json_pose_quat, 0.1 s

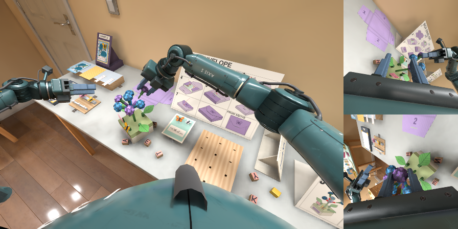R 560 157 211, 12 66 -75, 4 -75 -66, 33. L 548 369 209, 54 -78 -33, -40 -58 72, 46. Base. Head 5 48. Camera 108 7 573, 67 6 -74, 9 -100 0
{"right": {"position": [0.560, 0.157, 0.211], "rotation": [0.352, -0.934, 0.002, -0.061], "gripper": 0.033}, "left": {"position": [0.548, 0.369, 0.209], "rotation": [0.458, 0.814, -0.044, 0.353], "gripper": 0.046}, "base": [0.000, 0.000, 0.000], "head": [0.087, 0.830]}

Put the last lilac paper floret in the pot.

{"right": {"position": [0.560, 0.158, 0.209], "rotation": [0.352, -0.934, 0.000, -0.062], "gripper": 0.031}}
